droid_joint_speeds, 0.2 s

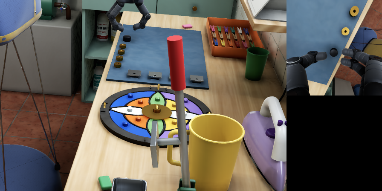R joints 117 3 -113 120 -59 14 0, 522 142 899, -1 -1 -100, -90 -43 1, 38, tips 0 -31 159, 15 29 160, -15 29 160. Torso joints 613. Base. Camera 870 -1579 1522, -14 88 -46, 98 19 7

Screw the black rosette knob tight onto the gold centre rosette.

[-0.08, -0.09, -0.03, -0.04, 0.02, -0.08, -0.12, 0.75, 0.000, 0.000, 0.000, 0.000, 0.000, 0.000, 0.000, 0.000, 0.000, 0.000, 0.000, 0.000, 0.00]
